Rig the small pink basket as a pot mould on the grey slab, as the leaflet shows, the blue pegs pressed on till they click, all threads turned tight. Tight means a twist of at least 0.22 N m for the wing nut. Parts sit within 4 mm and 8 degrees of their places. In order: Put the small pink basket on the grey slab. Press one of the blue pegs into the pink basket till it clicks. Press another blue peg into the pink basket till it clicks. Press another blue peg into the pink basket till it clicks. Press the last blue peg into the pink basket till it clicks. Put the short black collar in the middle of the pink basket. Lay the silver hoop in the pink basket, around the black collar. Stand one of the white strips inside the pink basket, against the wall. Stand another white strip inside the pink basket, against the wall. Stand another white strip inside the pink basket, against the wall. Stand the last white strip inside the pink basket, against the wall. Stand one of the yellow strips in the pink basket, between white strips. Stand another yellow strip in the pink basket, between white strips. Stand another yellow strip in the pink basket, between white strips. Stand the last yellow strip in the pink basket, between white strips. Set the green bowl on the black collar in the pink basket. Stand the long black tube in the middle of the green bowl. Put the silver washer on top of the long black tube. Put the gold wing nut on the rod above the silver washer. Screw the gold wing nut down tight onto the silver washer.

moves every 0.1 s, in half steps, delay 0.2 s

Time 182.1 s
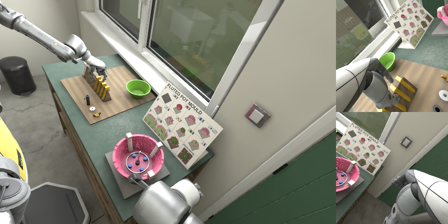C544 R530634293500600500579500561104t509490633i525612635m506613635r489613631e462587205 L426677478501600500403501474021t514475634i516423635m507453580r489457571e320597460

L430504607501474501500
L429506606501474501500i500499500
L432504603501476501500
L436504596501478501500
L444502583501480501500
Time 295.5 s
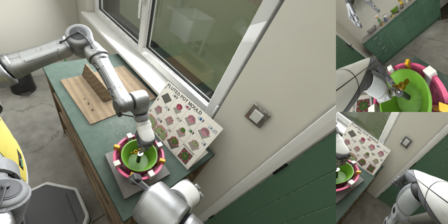C544 R530634293500600500579500561104t509490633i525612635m506613635r489613631e462587205 L504676361499600500446499584000t517458633i518443634m507452568r489453560e425598432

Lt502483493
L499496501499498501500t502483493
L504492504493498504500t502483493
L507492507490500507500t502483493
L510496510488500508500t502483493
L512498510487500507500t502483493
L514500509487500507500t502483493
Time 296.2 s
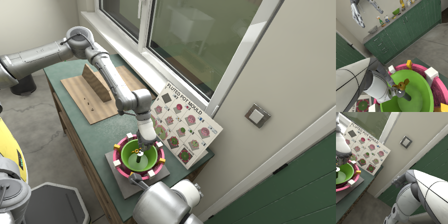C544 R530634293500600500579500561104t509490633i525612635m506613635r489613631e462587205 L505675362496600496445501584000t517458633i518443634m507452568r489453560e425601434

L511502509488500508500t502483493
L508502509490500507500t502483493
L505500506493500504500t502483493
Lt502483493
Lt502483493
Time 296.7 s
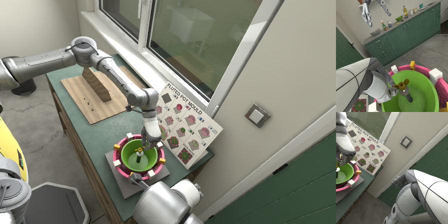C544 R530634293500600500579500561104t509490633i525612635m506613635r489613631e462587205 L509676364489598485445506583000t517458633i518443634m507452568r489453560e427612435

Lt502483493
Lt502483493
Lt502483493
Lt502483493
L496496501t502483493
Lt502483493
Lt502483493
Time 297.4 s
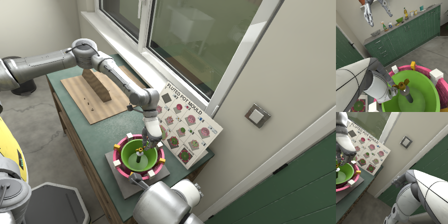C544 R530634293500600500579500561104t509490633i525612635m506613635r489613631e462587205 L509676364488598484445507583000t517458633i518443634m507452568r489453560e427613435

Lt502483493
Lt502483493
Lt502483493
L497502500t502483493
L497506500t502483493
L497506500t502483493
L497506500t502483493
L497508500t502483493
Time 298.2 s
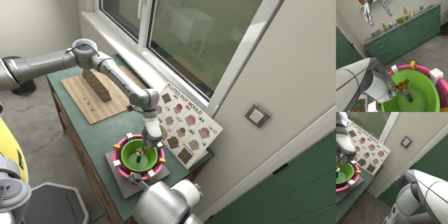C544 R530634293500600500579500561104t509490633i525612635m506613635r489613631e462587205 L509677364488598484445507583000t517458633i518443634m507452568r489453560e427613435

L497508500t502483493
L497506500t502483493
L497506503t502483493
Lt502483493
Lt502483493
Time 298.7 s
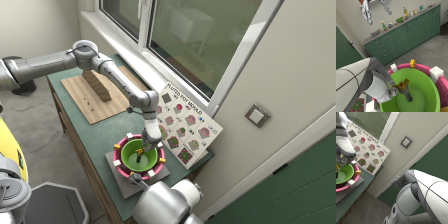C544 R530634293500600500579500561104t509490633i525612635m506613635r489613631e462587205 L509679364488598484445507583000t517458633i518443634m507452568r489453560e427615435

Lt502483493
Lt502483494
L499498499500502500500t502483494
L500498497500514500500t502483493
L502498496500530500500t502483493
L503498492500538500500t502483493e532530458
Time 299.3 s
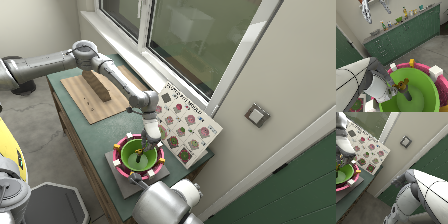C544 R530634293500600500579500561104t509490633i525612635m506613635r489613631e462587205 L509679364488598484445507584000t517458633i518444634m507452568r489453560e427616435

L503498492500538500500t502483493
L502498493500530500500t502483493
L500498494500520500500t501487495i502513494
L499498499500510500500t501496499i501504499
Lt500501500i500499500
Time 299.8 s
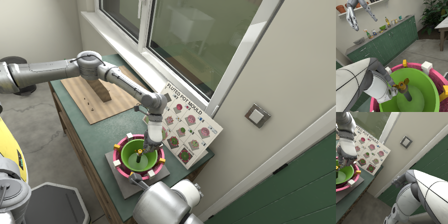C544 R530634293500600500579500561104t509490633i525612635m506613635r489613631e462587205 L509679363484598488472507596000t517458633i518444634m507452568r489453560e434622426

hold
Lt500501500i500499500
hold
Lt500502500i500497500
Lt499507500i499491500m500501503r500501503
